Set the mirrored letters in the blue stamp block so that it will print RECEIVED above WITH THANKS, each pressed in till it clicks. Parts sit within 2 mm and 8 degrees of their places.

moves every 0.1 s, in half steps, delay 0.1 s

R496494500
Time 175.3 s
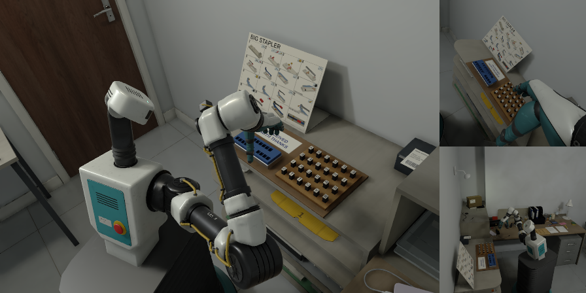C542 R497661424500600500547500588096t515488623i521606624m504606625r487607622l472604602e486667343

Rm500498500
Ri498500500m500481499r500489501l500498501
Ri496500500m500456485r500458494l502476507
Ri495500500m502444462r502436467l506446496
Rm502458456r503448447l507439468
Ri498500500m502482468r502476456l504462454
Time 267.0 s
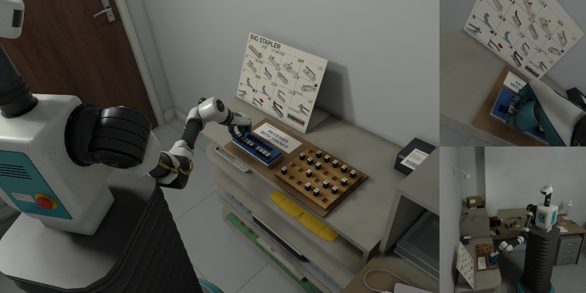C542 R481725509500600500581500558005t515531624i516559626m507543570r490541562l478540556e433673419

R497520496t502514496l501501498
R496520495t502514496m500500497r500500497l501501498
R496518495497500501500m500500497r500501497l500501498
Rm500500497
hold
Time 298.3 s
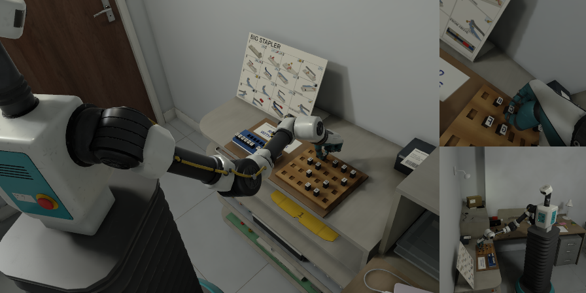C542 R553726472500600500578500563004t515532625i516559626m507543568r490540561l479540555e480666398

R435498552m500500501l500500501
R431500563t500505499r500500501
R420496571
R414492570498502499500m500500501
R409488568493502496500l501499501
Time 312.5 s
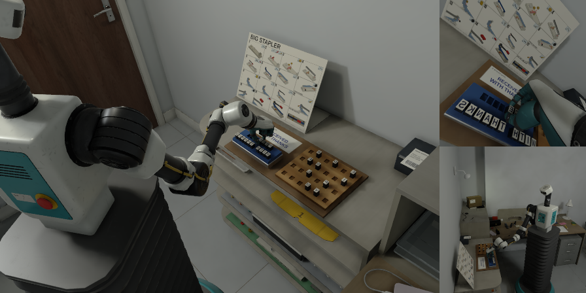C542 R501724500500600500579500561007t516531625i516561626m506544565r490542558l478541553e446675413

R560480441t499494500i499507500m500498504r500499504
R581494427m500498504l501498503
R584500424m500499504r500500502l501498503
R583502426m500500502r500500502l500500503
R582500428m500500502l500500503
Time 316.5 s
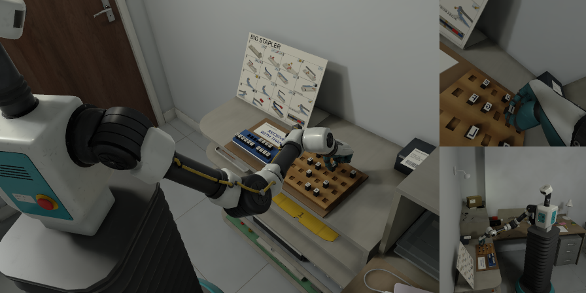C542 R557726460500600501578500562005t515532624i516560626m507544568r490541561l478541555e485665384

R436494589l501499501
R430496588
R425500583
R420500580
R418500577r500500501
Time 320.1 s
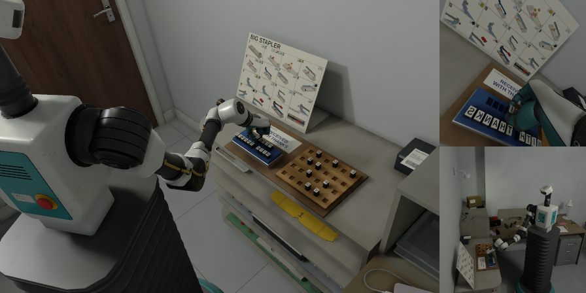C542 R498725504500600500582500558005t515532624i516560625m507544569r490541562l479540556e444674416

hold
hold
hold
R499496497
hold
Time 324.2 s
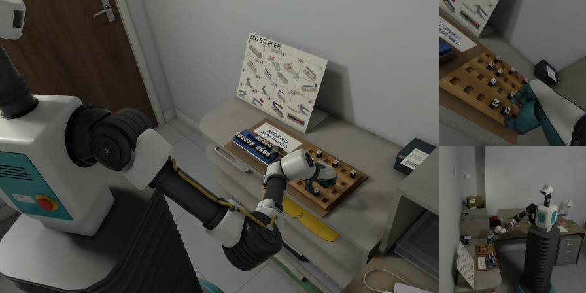C542 R540726435500600501578500563017t515524624i515570625m506543574r490540566l479539560e486658349

hold
hold
R498498504
hold
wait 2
R497512501t500504500i500495500
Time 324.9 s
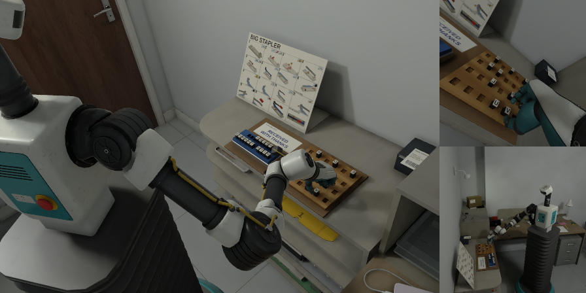C542 R540726436500600501578500563017t515524624i515570625m506543574r490540566l479539560e486659349

R497524501
R499522502t500504500i500495500
R499510502t500503500i501495500
Rt500503500i501495500
R497500501t500503500i501495500
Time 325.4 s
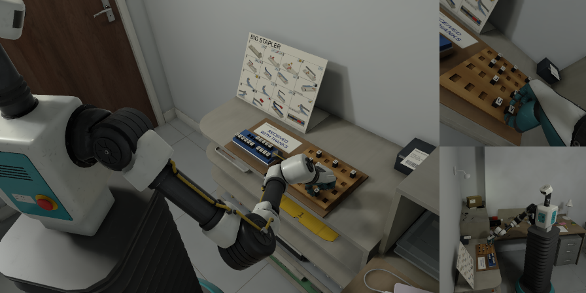C542 R540730436500600501578500563009t515529624i516563625m506543574r490540566l479539560e483662351

Rt500503500i500495500
Rt500503500i500495500
Rt499500500i500498499
Rt500504499i501495498m500500499r500500499l500500499
Rt500508498i501492497m500500497r500500497l501500497
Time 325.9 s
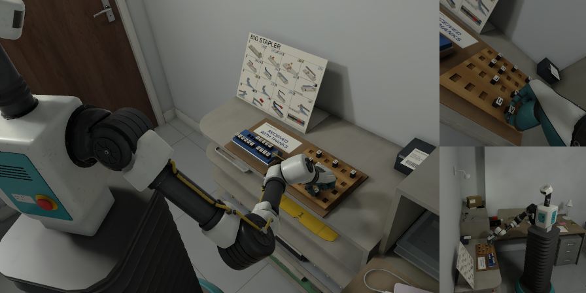C542 R540731436500600501578499563006t515531624i516559626m506544574r490540566l479539560e483662351

hold
Rt501509498i501492498m500500497r500500497
Rm500500497r500500497l501500498
Rm500500497r500500497l500500498
Rm500500497r500500497l500500498
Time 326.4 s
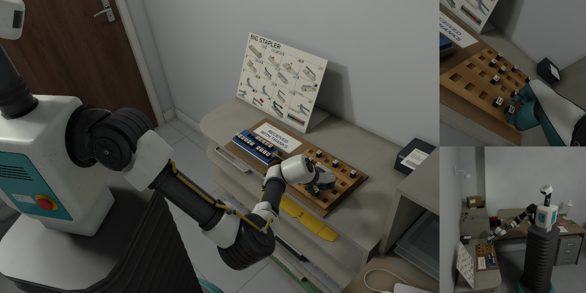C542 R540731436500600501578500563004t515532624i516559626m506544570r490540562l479539556e483662351

Rm500500497r500500497l500500498
R500494500
R497482501t501505498i501494498m500500497r500501498l500501498
R499470506i501495498
R505472525t501504499i501496499m500500499r499502500l500501500
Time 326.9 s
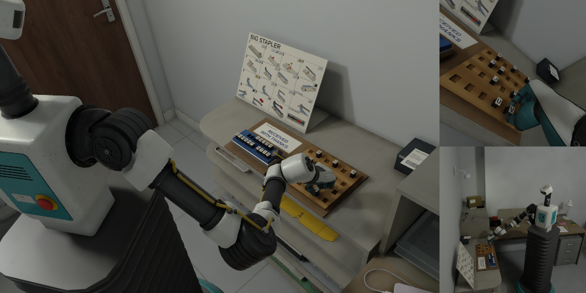C542 R540729436500600500578500563005t515532624i516559626m507544566r491540558l479540553e484662351

R508482549t500504499m500500501
R490490567i500497499m500500502r500501502l500500502
R466494575t500503500m500500503r500500502
R443496579498500499500
R434496585m500500502r500500501l501499501
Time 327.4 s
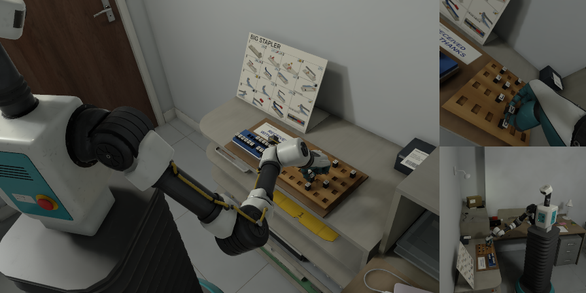C542 R537726450500600500578500563005t515531624i516559625m507544567r490541560l478540554e480668362

R434492592r500500501
R441488596m500500501
R449480599r500500501l500500501
R453474600m500500501
R455474600
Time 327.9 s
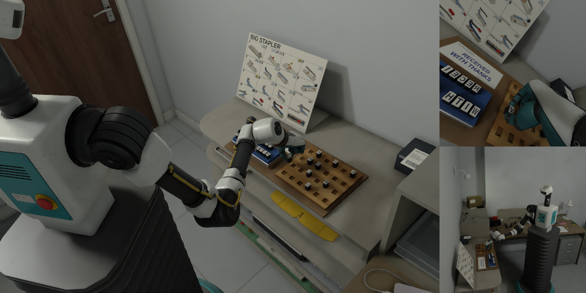C542 R523723475500600500578500563006t515531625i516559625m507544569r490541561l479540556e465677387

R453482600i501498500
R448492601495502497500
R444498599487502495500
R438498594482502495500
R438498581482502495500
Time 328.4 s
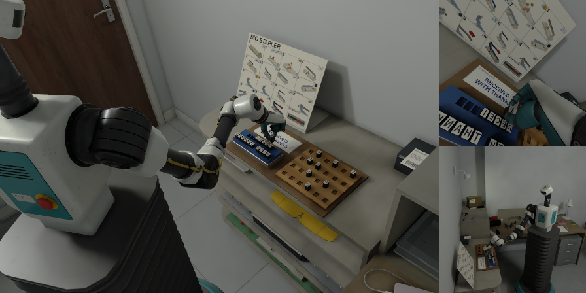C542 R510721501502600493579503562005t515532625i516560626m507544570r490541562l479540556e453672416

R439498556483502494500
R445496532483502494500
R454500501482502495500
R464500482484502496500
R478504477490502497500
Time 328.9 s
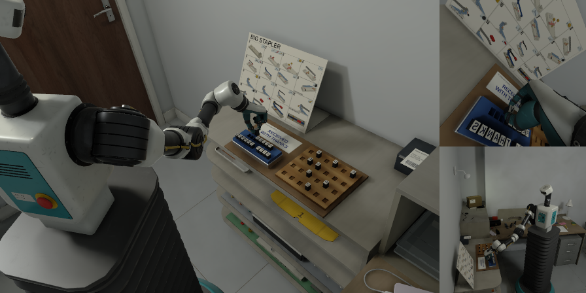C542 R497721511506597477580509559005t515532625i516560626m507544570r490541562l479540556e444660434

R489500486
R497500492
hold
hold
hold
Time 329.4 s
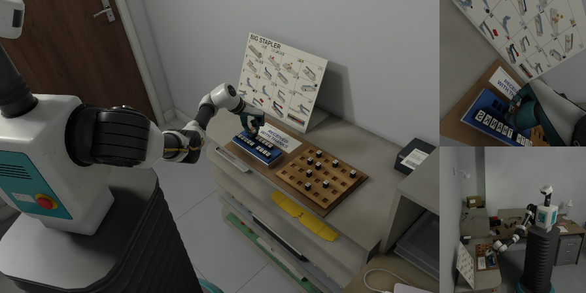C542 R495722508506596474580510559005t515532625i516560626m507544570r490541562l479540556e442662432

hold
hold
R497494496
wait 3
R499502497498500499500
R499506497
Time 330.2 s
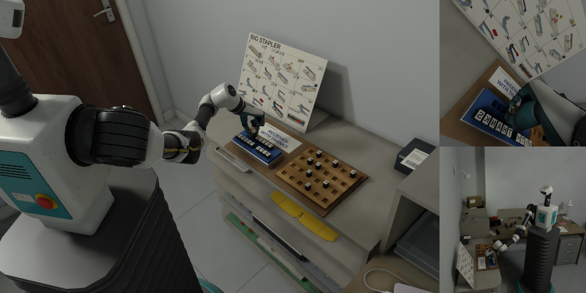C542 R495722508506596474580510559005t515532625i516560626m507544570r490541562l479540556e442662432

R499506497
R498502499
R498498504
R498498508
R498498508502500501500t502502499i500496499
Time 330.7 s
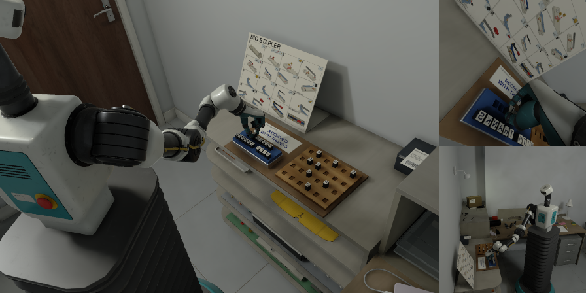C542 R495724508506596473580511558005t515532625i516560626m507544570r490541562l479540556e443662433

R499500502506500501500
R501498494516502504500
R501500485528502508500
R501500480534500509500
R501502480533500506500
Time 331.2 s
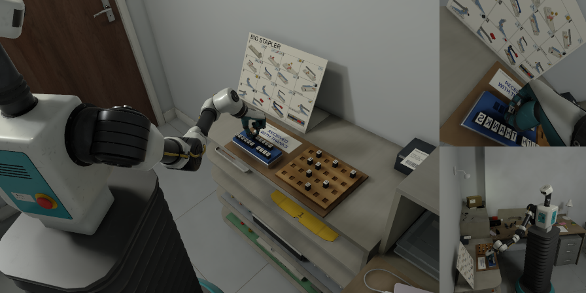C542 R496725508503599487581506559006t516531624i516559626m507544570r490541562l479540556e443666428

R499500488522500505500
hold
hold
hold
hold
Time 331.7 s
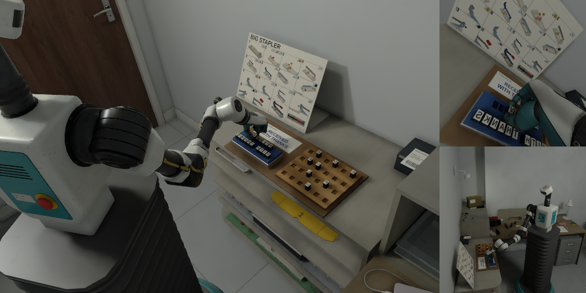C542 R496725507500600500580500559006t516531624i516559626m507544570r490541562l479540556e443672419

hold
R497498496t500508498i501494498
R497502496t500512496i501489496m500500498r500500499l500500499
R496514498t501515496i502486495m500500497r500500497l500501498
R496522498l501501498
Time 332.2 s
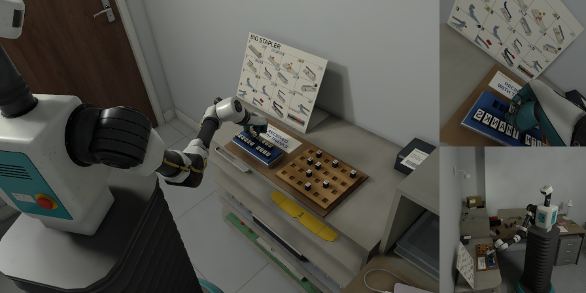C542 R496726507500600500580500559004t516533624i516559626m507544569r490541561l478540556e443672419

R496518495t501514496m500500497r500500497l501501498
R497516494m500500497r500501497l500501498
hold
Rm500501498l500501498
R497514496t501510497i502490496
R497502496t500504499i500496499m500500501l501500500
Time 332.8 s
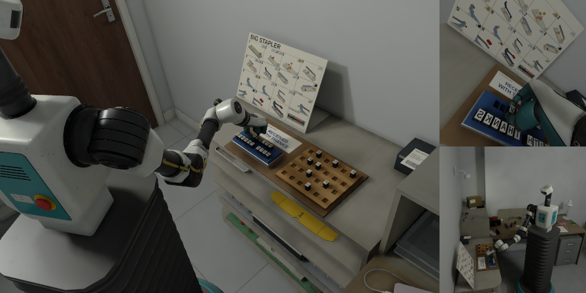C542 R496727507500600501580499559004t515533624i516558625m507544564r490542557l478542552e443672419

R499488497t500499500i500501500m500499501r500500501l500499501
R499466497t500497500i500503500
R506448492t500495500i500504500l500500501
R534454473t500491500i499510500m500499503r500499504l500500502
R566476451t500495500i499508500m500498504r500499504
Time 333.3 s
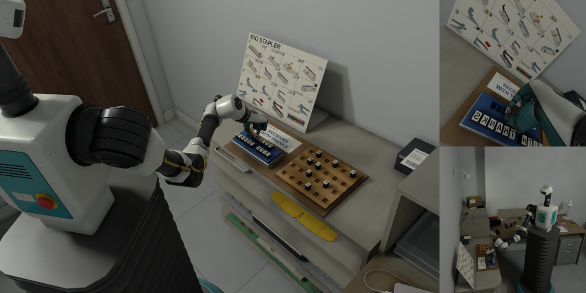C542 R496721507500600500580500559008t515530624i516561625m507544565r490542558l478541552e443673419

R586494439500498500500m499500507l501498504
R591498437r500500502
R590500434r500500502l500500503
R587500437m500500502l500500502
R587500437m500500502r499500502l500500502
